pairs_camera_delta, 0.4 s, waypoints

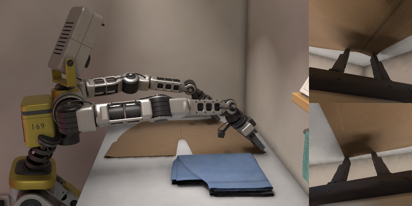R 410 163 1512, 65 70 30, -19 -23 95, 52. L 303 70 1902, 64 70 32, -23 -23 95, 52. Base. Camera 1350, -4 -97 -24

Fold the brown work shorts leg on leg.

R: position x=-1 y=+2 z=+1 | L: position x=+0 y=+6 z=+2 | base forward=+0 left=+0 turn_left=+0.0
